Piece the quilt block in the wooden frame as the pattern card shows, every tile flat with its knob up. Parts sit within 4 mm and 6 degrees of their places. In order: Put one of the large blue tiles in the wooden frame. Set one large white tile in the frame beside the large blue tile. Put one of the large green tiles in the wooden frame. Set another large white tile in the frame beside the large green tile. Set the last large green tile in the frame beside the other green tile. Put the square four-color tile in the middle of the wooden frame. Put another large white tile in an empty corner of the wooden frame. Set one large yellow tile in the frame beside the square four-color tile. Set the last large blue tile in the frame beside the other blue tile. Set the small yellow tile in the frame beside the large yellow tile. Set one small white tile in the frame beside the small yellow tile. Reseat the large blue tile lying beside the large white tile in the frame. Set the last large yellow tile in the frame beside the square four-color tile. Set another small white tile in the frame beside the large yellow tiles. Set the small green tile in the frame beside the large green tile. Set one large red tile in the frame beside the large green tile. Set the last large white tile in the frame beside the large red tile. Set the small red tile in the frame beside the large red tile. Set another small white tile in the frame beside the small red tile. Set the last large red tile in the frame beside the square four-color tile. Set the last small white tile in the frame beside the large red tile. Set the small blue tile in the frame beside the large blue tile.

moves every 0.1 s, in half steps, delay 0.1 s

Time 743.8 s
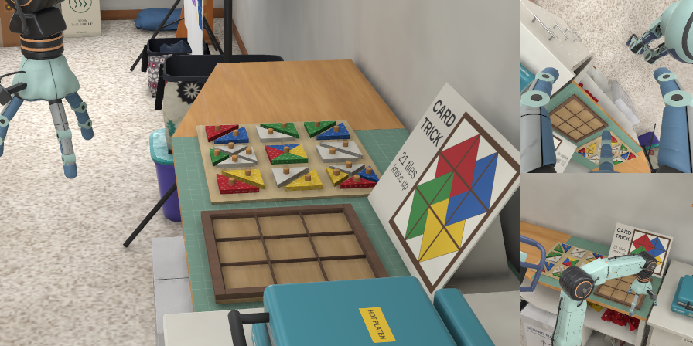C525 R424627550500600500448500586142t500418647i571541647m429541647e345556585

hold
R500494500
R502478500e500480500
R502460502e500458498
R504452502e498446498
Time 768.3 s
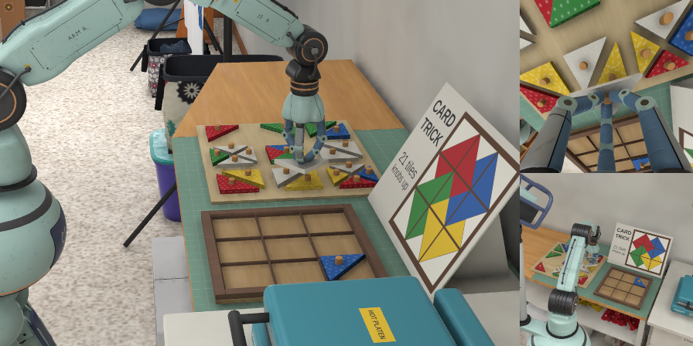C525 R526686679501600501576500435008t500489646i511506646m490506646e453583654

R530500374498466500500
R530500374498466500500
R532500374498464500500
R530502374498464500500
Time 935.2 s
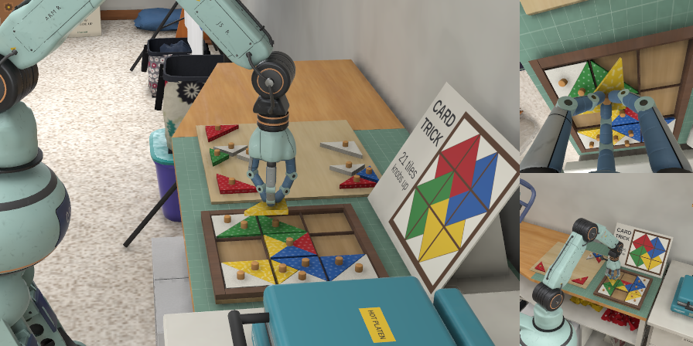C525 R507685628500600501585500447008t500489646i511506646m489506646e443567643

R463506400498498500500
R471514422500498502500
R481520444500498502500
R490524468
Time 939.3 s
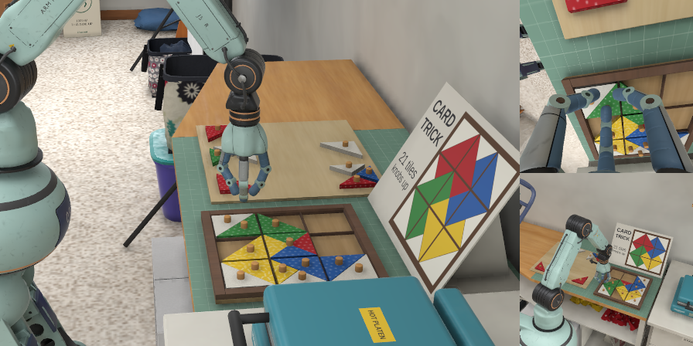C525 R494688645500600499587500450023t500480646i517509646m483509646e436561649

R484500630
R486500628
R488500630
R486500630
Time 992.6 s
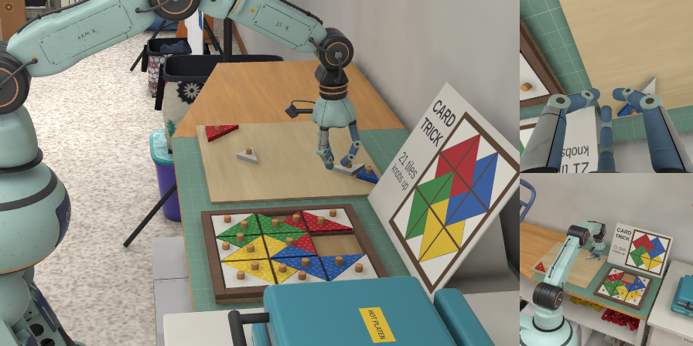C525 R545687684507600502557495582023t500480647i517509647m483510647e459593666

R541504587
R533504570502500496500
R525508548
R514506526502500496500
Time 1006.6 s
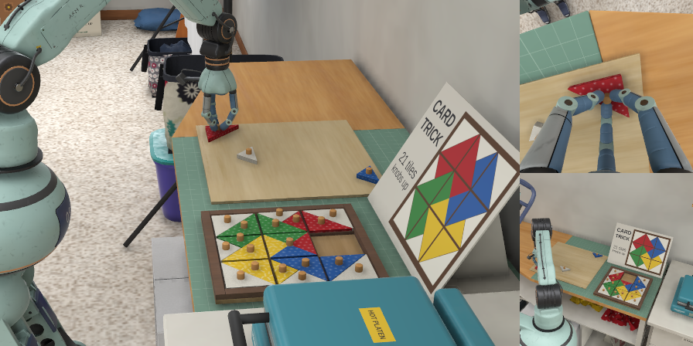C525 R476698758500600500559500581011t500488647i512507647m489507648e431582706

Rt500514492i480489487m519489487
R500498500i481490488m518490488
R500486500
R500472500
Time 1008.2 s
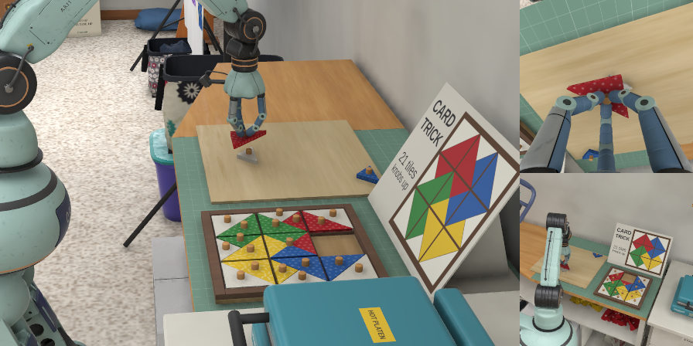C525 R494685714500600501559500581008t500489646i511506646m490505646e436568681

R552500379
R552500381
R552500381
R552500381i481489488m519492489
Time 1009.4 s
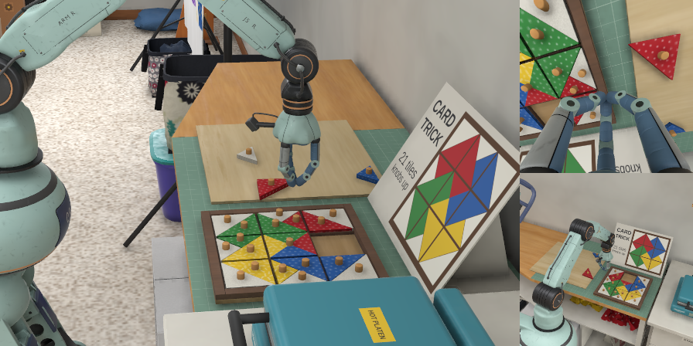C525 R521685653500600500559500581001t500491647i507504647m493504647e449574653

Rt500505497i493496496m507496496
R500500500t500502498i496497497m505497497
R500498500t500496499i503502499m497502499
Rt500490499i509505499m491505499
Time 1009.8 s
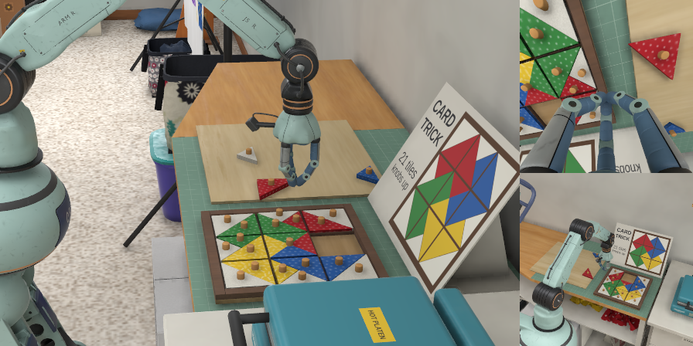C525 R521685653500600500559500581000t500492647i507504647m494503648e449574653

Rt500489499i510506499m490506499
Rt500492500i508505500
hold
hold
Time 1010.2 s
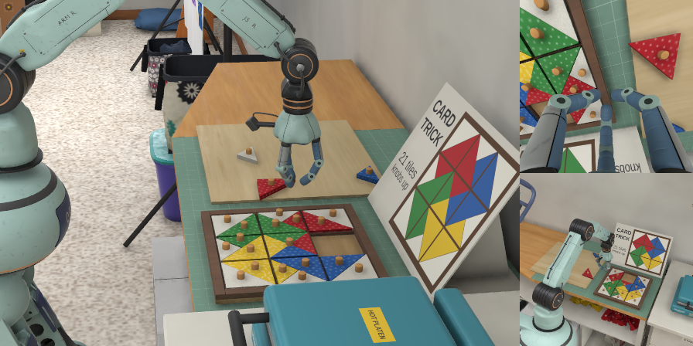C525 R521685653500600500559500581020t500481646i516509646m485509646e449574653

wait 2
R500498500
R498500504
R496504510
R486506530
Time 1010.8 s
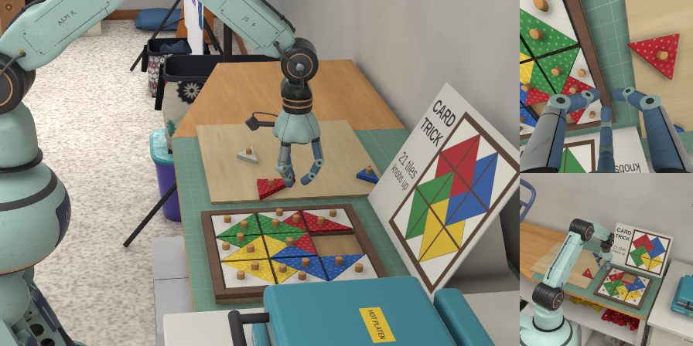C525 R521685654500600500559500581022t500481646i517510646m483509646e449574653

R477508554
R467510576
R463510586
R465508580
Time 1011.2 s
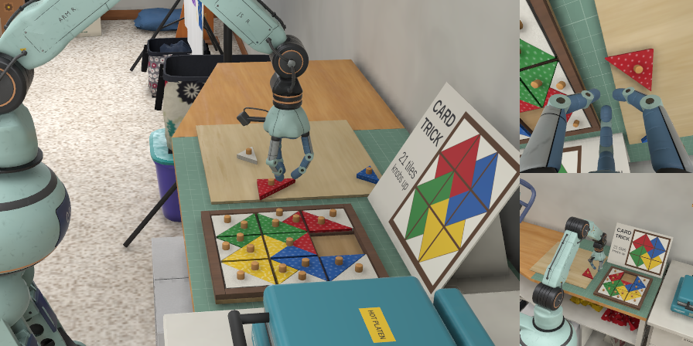C525 R515687667500600500559500581022t500481646i517510646m483509646e447572658

R471506566
R479506544
R490506524
R496508510
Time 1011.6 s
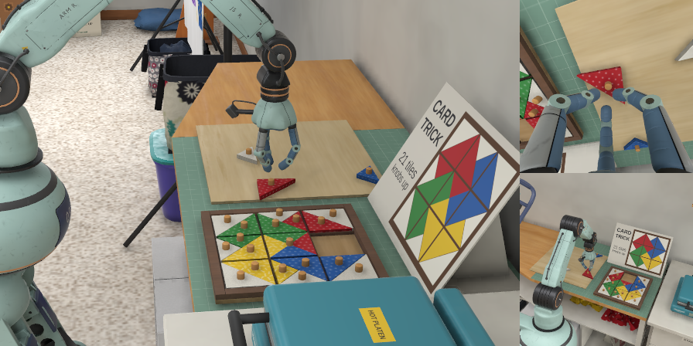C525 R510689679500600500559500581022t500481646i517510646m483509646e444570665

R498510502
hold
R500504498
hold
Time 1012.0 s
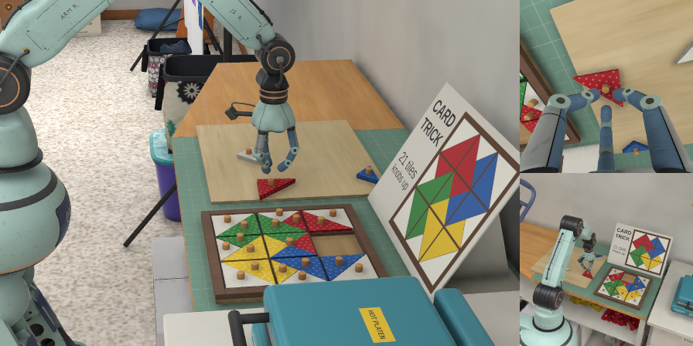C525 R509690680500600500559500581022t500481646i517510646m483509646e445571666

R500502500
hold
hold
R500508498
R498518498
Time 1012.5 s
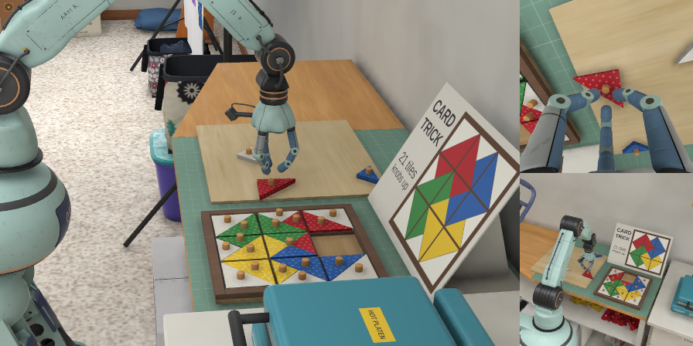C525 R509691680500600500559500581022t500481646i517510646m483509646e445571666

R498526498
R500530498
R500526498
R500516500t500504500i496498500m504498500
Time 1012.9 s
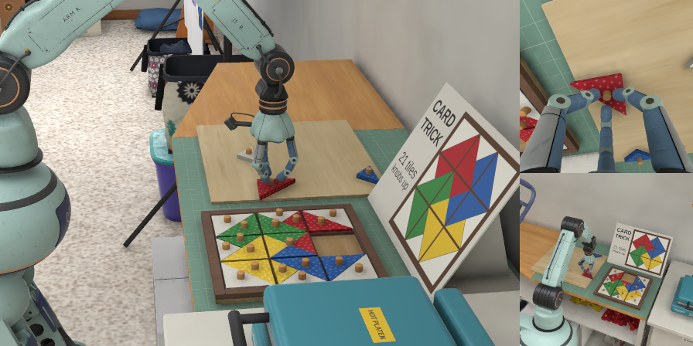C525 R509696679500600500559500581022t500481646i517510646m483509646e447574666

R500508500
Rt500504500i496498500m504498500
Rt500504500i496497500m504498500
Rt500504500i496497500m504498500
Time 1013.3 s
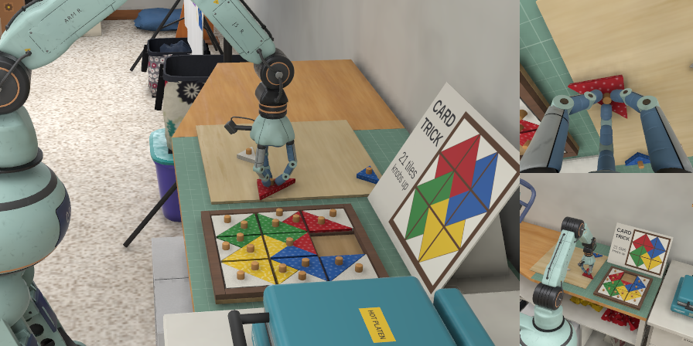C525 R509698679500600500559500581014t500485646i513508647m487507646e448575666

Rt500504500i496497500m504498500
Rt500501500i498499499m502499499
Rt500506497i491495495m508495495
Rt500511494i485491490m515491490
Rt500515491i481489487m519489487
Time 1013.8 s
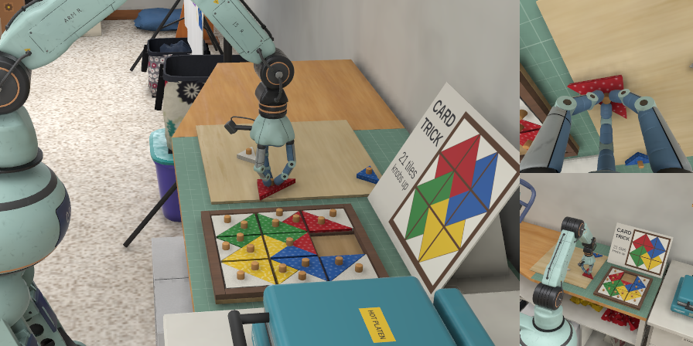C525 R509698679500600500559500581010t500487647i511506647m489506646e448575666

R500498500t500514492m518490488
R500488500
R500474500
R502458496
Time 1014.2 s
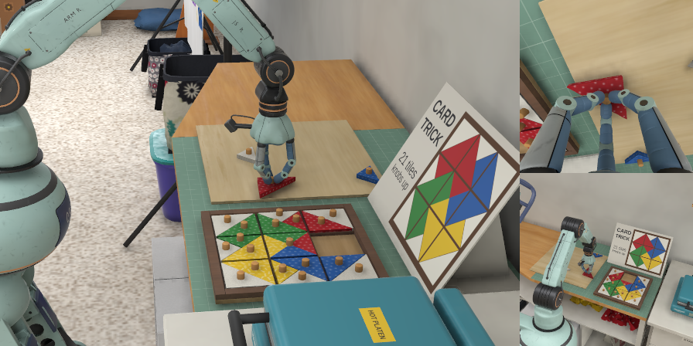C525 R509696679500600500559500581008t500489646i510506646m490506646e448574666

R506450488
R514458470
R523468448500498500500
R537482420
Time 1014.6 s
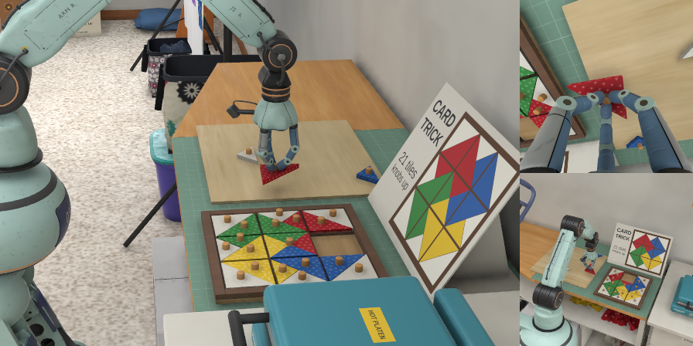C525 R511687675500600500559500581008t500489646i510506646m490506646e444570663

R547494399500496500500
R551502387
R552500383500496500500
R552500381
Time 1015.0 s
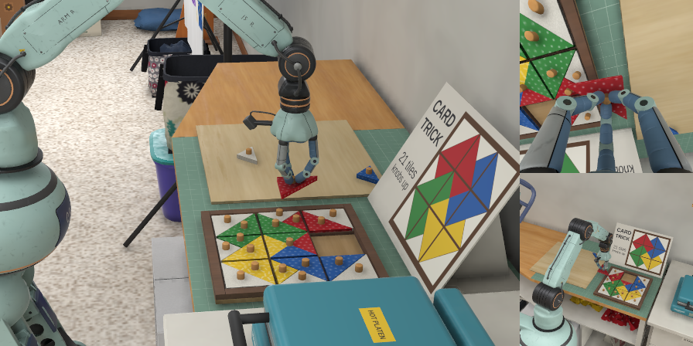C525 R521685652500600501557500582008t500489646i510506646m490506646e448573654

R550502383498498500500
R549504391498496500500
R543508405
R533514428
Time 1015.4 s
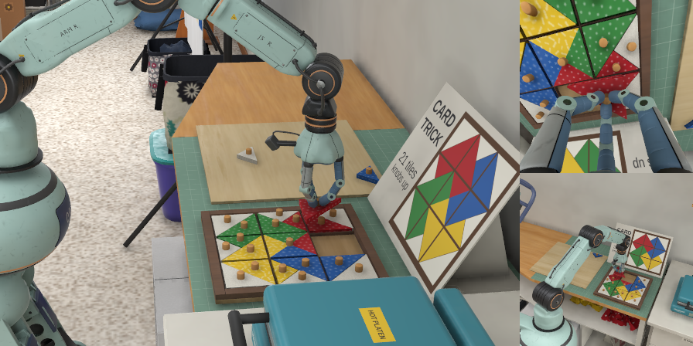C525 R532686628499600501554500584008t500489646i510506646m490506646e455583642

R523520446
R514524472498498498500
R506526486
R502518496
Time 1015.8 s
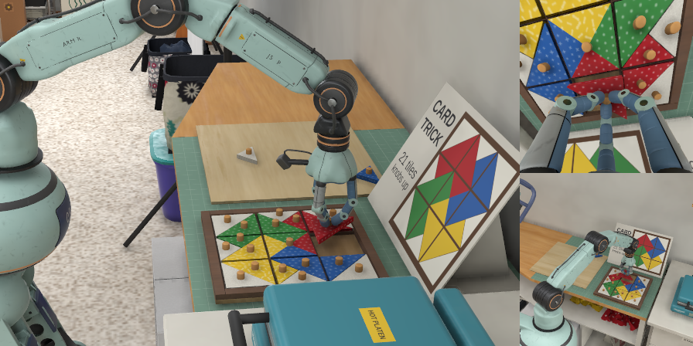C525 R536690618500600500553500585008t500489646i510506646m490506646e459592635

R500512500i482489488m518491489
R500506502
R500504502
hold
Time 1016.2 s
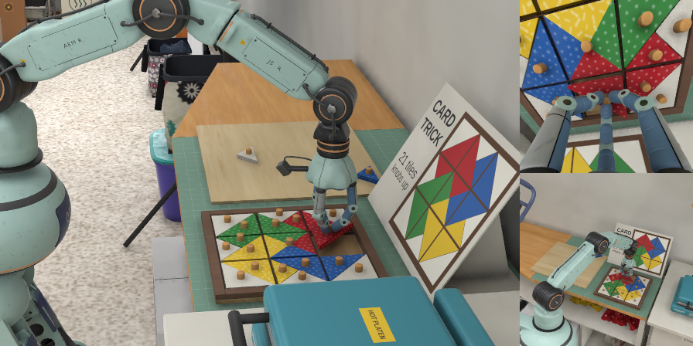C525 R536693618500600500553500585008t500489646i511506646m490506646e459593635

R500500500
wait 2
R502502502
R502504504
R502506502
R502506500
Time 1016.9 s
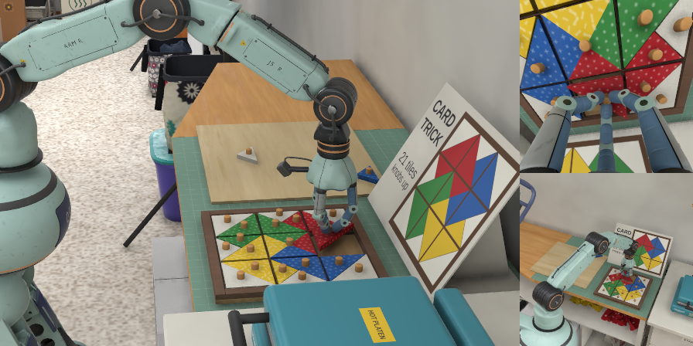C525 R536693618500600500553500585008t500489646i511506646m490506646e460594635

R502508500
R500512500
R500512502
R500512500
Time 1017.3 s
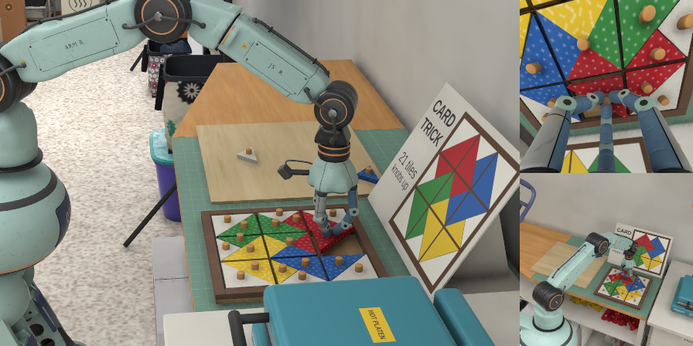C525 R537695618500600500553500585008t500489646i511506646m490506646e460595635

R498510500
R496510502
hold
hold
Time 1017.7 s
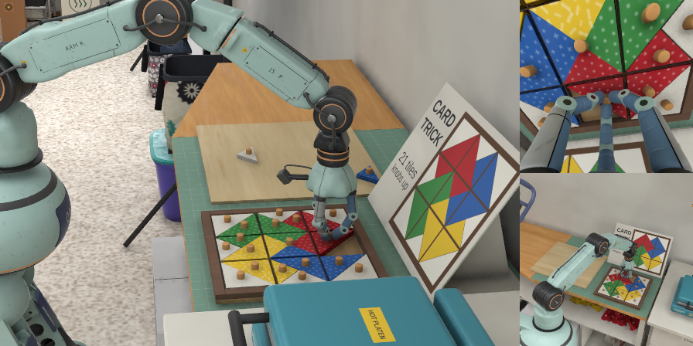C525 R536697618500600500553500585008t500489646i510506646m490506646e461596635

Rt500510495i486492492m514494493
R500502500t500503499i495497498m505498498
R500500500t500499500i501500500m499500500
R500498502t500497500i503501500m497501500
R500492502t500495500i504502500m496502500
R498480502t500494500i505503500m495503500
R498468504m496503500
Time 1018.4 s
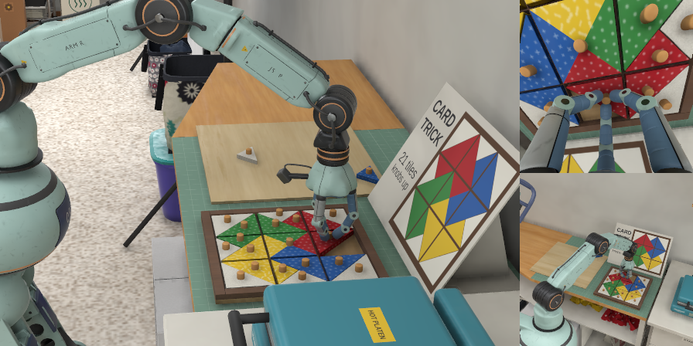C525 R536696619500600500553500585014t500485646i513507646m487507646e460595635

R494462510
R488466530
R479474554
R467486582
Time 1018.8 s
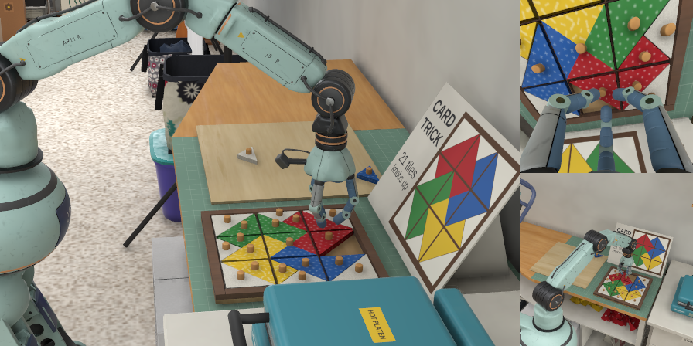C525 R535689622500600500553500585023t500480646i517510647m483510646e458589637

R459494603
R455498615
R454498619
R452500621
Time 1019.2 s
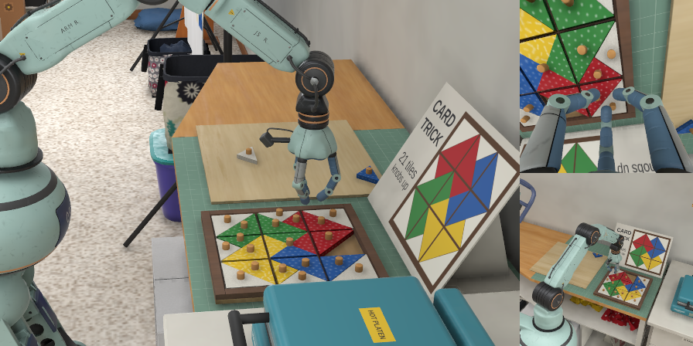C525 R527687643501600499554500584023t500480646i517510647m483510646e453579648

R452500621502500502500
R452500621
R452500619
R452498621
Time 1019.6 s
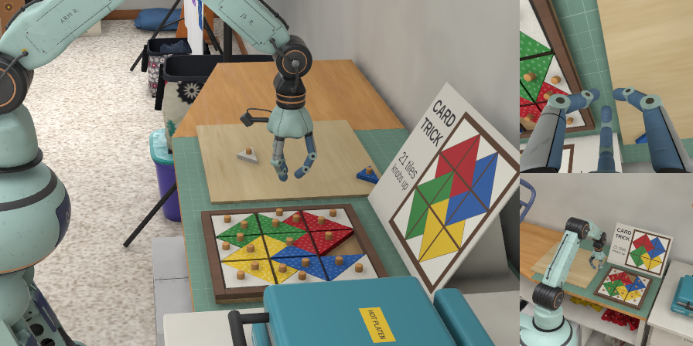C525 R516687669500600499554500584023t500480646i517510647m483510646e447573660

R452500623
R454500621
R454500617
R457500609
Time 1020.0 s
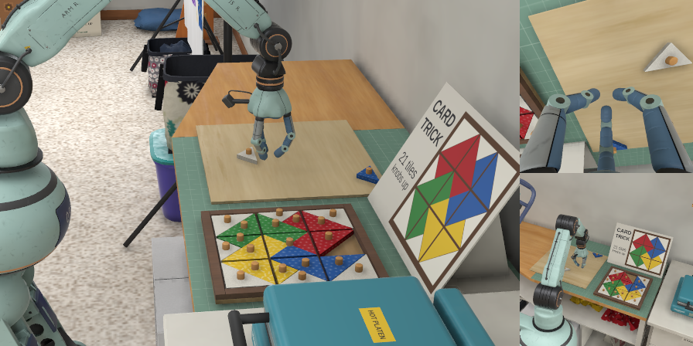C525 R506687696500600499554500584023t500480646i517510647m483510646e442571673

R461502597
R471504574
R479506552
R488506530
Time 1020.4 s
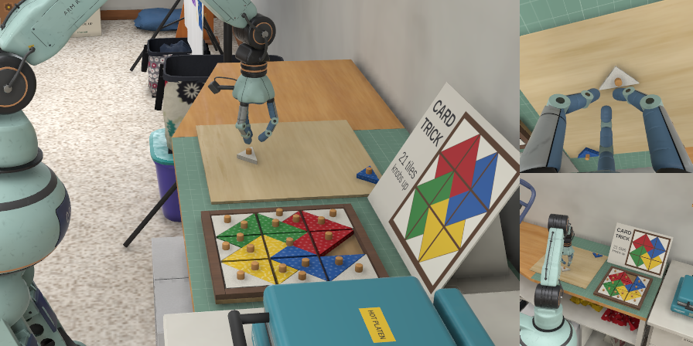C525 R498688717500600499554501584023t500480646i517510647m483510646e439572683

R494506514
R498508504
R500508500
R502506500
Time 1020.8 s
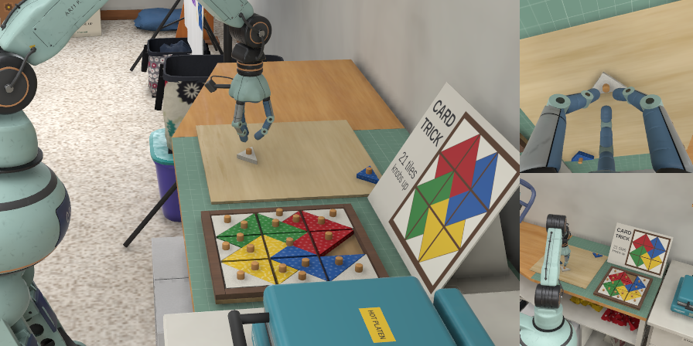C525 R496689721500600500554500584023t500480646i517510647m483510646e439573685

R500504500
hold
hold
hold
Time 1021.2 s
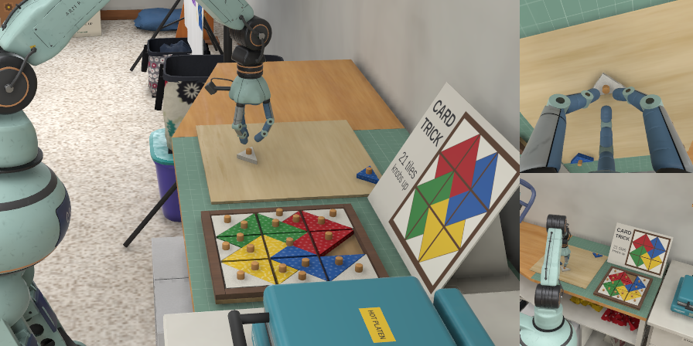C525 R496690721500600500554500584023t500480646i517510647m483510646e439573685

R500510498
R500520498
R500528498
R500530500
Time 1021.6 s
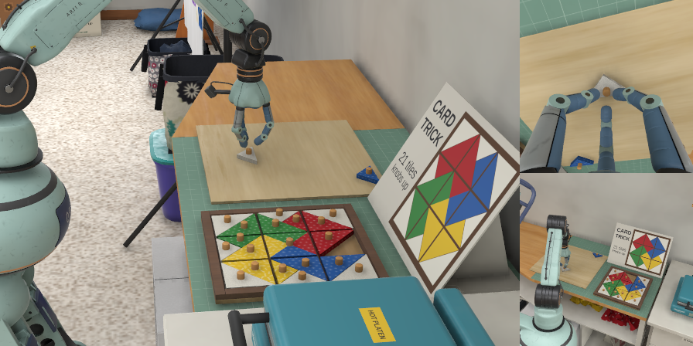C525 R496693721500600500553500584023t500480646i517510647m483510646e440574686

R500526500
R500518500t500504500i496498500m504498500
hold
Rt500504500i496498500
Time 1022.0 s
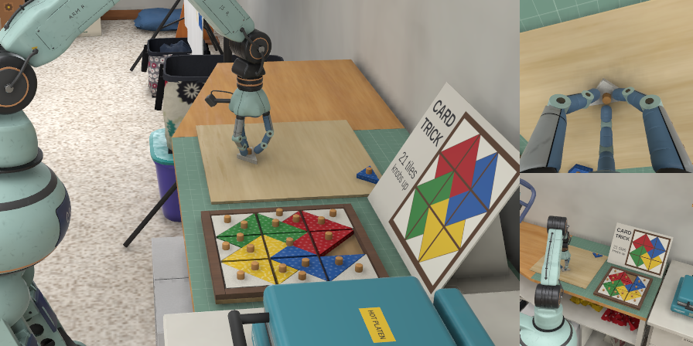C525 R496698721500600500553500584020t500482646i516509647m484509646e442577687

R500500500t500505500i495497500m504498500
Rm504498500
Rt500504500i495497500m504498500
Rt500501500i498499499m501499500
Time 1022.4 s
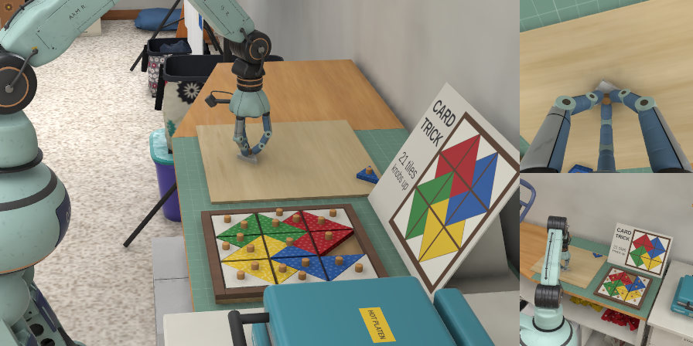C525 R496698721500600500554500584011t500487647i512507647m488507647e442577687

Rt500506497i491495495m507496496
Rt500511494i485491490m514492491
Rt500515491i481489487m519489487
R500498500t500514492
R500488500
R500474500
R502458496
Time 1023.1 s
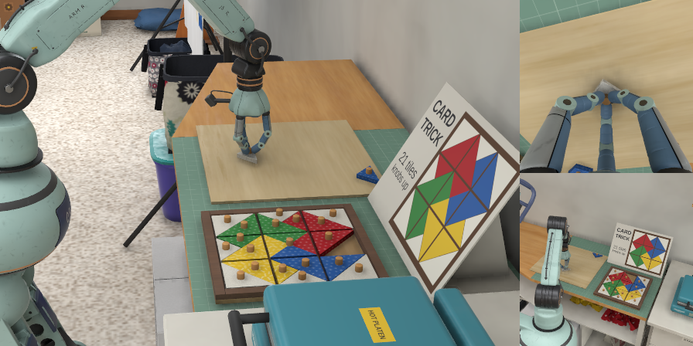C525 R496697721500600500554500584008t500489646i510506646m489506646e441576687

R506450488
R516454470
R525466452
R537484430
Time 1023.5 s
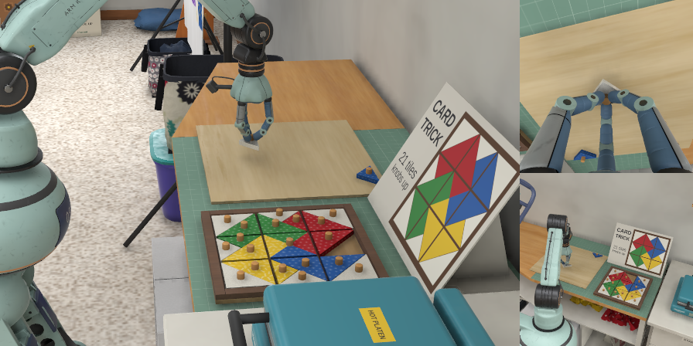C525 R497687717500600500553500584008t500489646i510506646m489506646e439571683

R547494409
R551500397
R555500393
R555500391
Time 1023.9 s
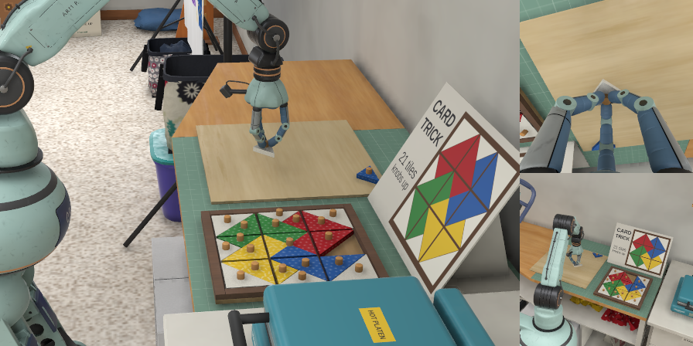C525 R507685699500600500553500584008t500489646i510506646m489506646e442571674

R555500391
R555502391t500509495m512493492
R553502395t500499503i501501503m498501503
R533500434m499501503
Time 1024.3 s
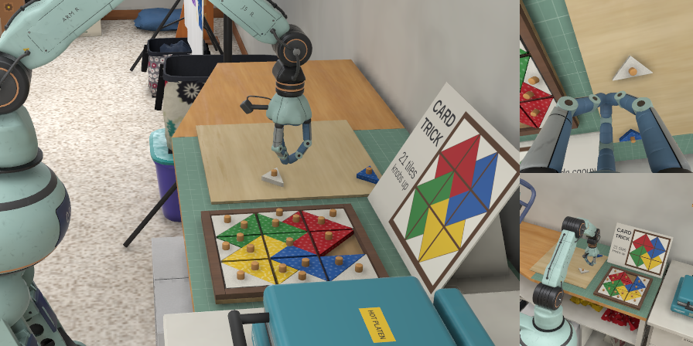C525 R519685675499600501553500585000t500493644i506503644m494503643e448574663

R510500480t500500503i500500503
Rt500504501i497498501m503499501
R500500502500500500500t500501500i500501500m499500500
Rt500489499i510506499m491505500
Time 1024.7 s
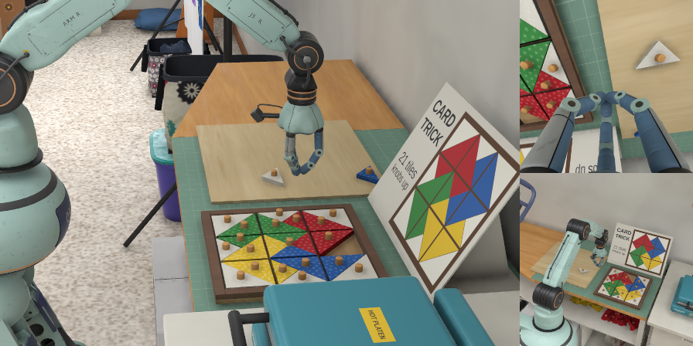C525 R523685667500600500553500585001t500492647i507504647m492504647e450576659

R500498498t500488499
hold
Rt500496500
hold
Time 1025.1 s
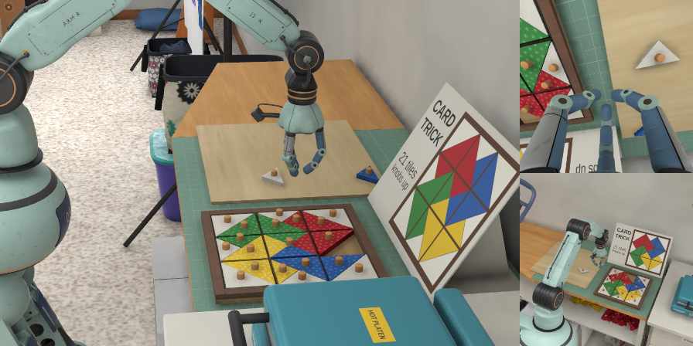C525 R523685666499600501553500585020t500481647i515509646m485509646e450576659

hold
hold
R500498500
R498500504
R496504508
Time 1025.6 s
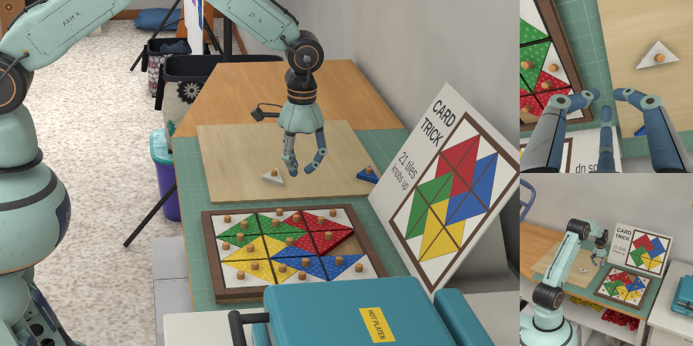C525 R523685666499600501553500584023t500480647i517510646m483509647e450576659

R488508522
R481510540
R473510556
R467510564
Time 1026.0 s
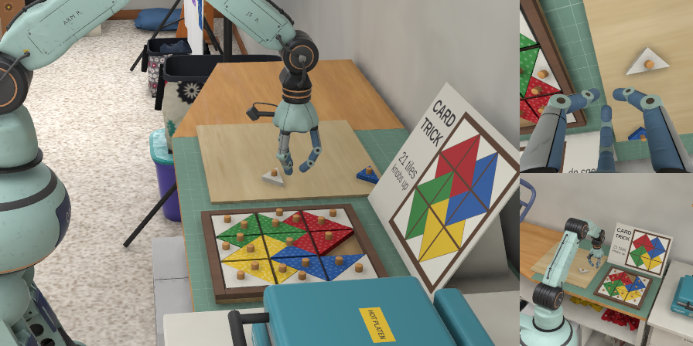C525 R520687673499600500553500585023t500480647i517510646m483509647e449576661

R469508562498500498500
R475506550
R484506534
R492508518
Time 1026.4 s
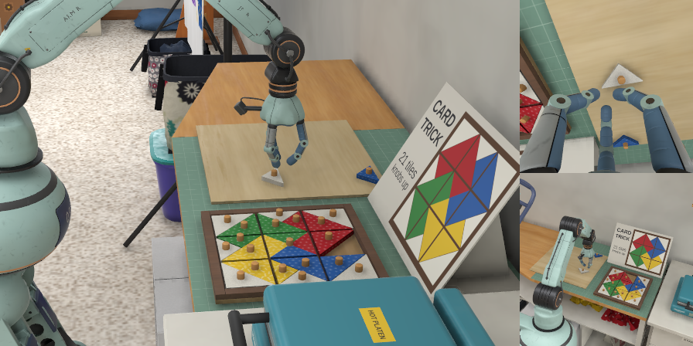C525 R514688685501600499553500585023t500480647i517510646m483509647e447574668

R496508506
R498508500
R500506500
R500506500
